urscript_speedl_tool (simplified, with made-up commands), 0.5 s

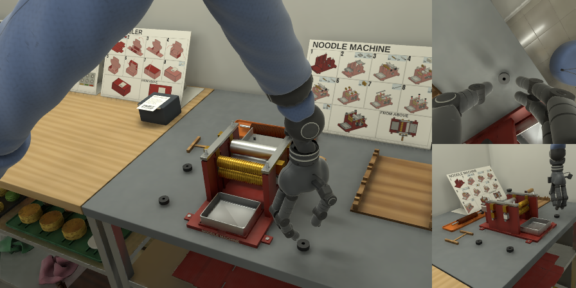R 126 681 733, -1 100 1, -94 0 -35, 40, tips 0 -32 177, 15 30 178, -15 31 178. Base. Camera 760, -6 52 85, 99 11 0

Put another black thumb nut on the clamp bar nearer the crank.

speedl(in_tool([0.000, 0.001, 0.013, 0.00, 0.00, -0.01]), a=5)
rq_move(189)
set_thumb([0.000, 0.000, 0.000])
set_index([0.000, 0.000, 0.000])
set_middle([0.000, 0.000, 0.000])
set_base([0.000, 0.000, 0.000])
